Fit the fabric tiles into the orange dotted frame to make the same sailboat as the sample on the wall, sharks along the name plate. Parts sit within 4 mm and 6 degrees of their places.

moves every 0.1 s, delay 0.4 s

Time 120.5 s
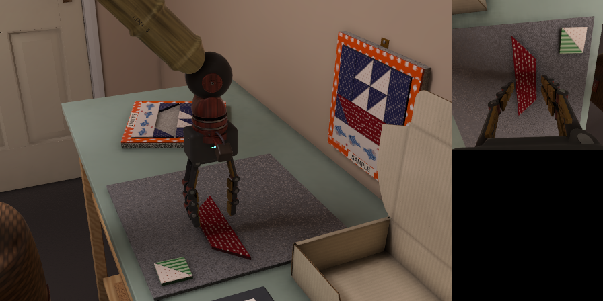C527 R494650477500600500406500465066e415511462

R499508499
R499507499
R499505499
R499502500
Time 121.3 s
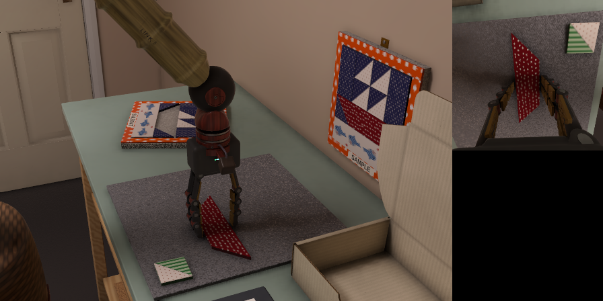C527 R495656477500600500406500465066e419514463

hold
hold
hold
hold
hold
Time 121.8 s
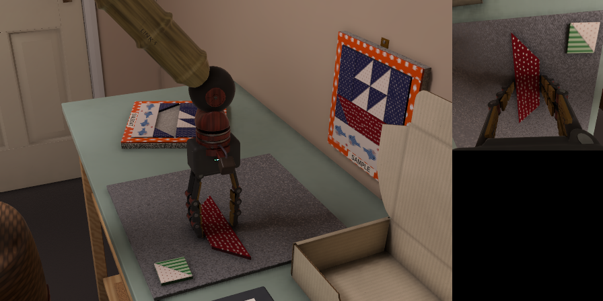C527 R495656477500600500406500465066e419514463

hold
R499498500500500500490
R499493500
R499486500500500499500
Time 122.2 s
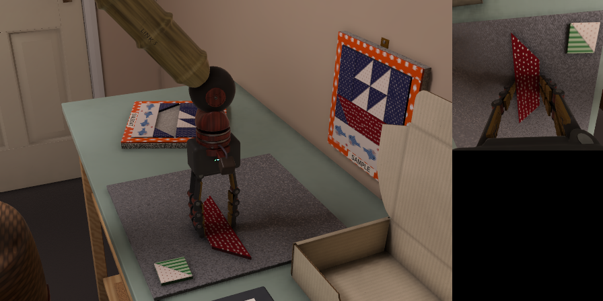C527 R495656477500600500406500465057e419514463

R498477502501501498500
R496470507501501496500
R494462516502501492500
R492458525504502488500
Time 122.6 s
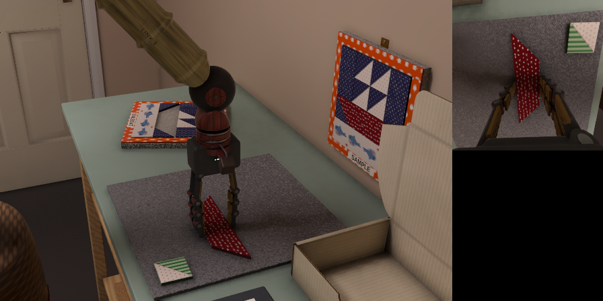C527 R495656477500600500406500465056e419513463

R490460533506502485500
R489467539508502483500
R488474544510503483500
R487479547511503485500
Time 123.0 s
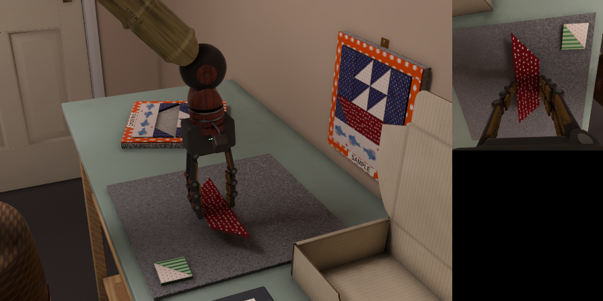C527 R494644481506600501406506466056e409508462

R486484550513502487500
R485487553514501489500
R484490554513501493500
R483493554512501498500
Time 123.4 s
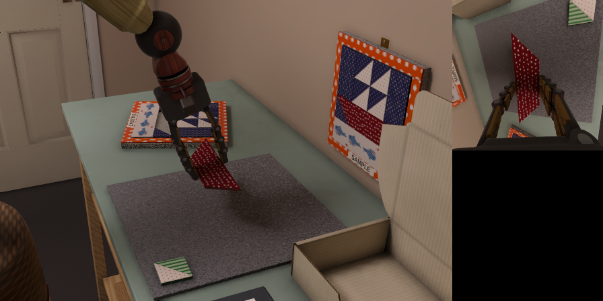C527 R489631496530595510409532472056e389502461

R484495555511501502500
R484497555509501504500
R483498555508501504500
R482499555508501505500
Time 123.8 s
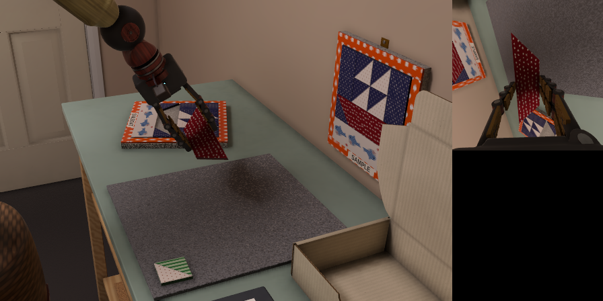C527 R483625518545586524415550482056e379501460

R482499554508501505500
R483500555507501506500
R483502555504502508500
R483505554500502511507
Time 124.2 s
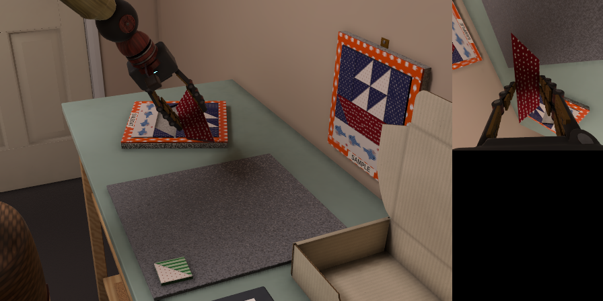C527 R477624541543584533413549490056e382502464

R483507553496502513500
R483509551492502515500
R485512547489503515500
R486514542488503514500
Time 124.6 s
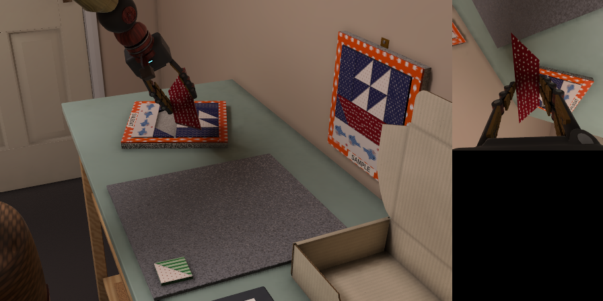C527 R470625563537584538409542496056e386504473

R487517537487503513500
R488520532487502512500
R491525527487502511500
R492529523489502509500
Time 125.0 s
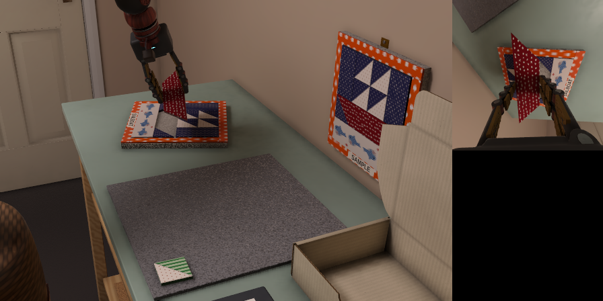C527 R463629585521594527403523496056e396509491

R495528515492502505500
R496524508496501503500
R498515502
R499507499500500500500
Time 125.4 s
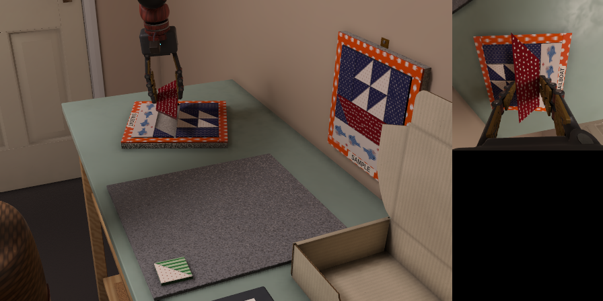C527 R458638599504600507400504497057e405522512

R499502498
R499500499
hold
hold
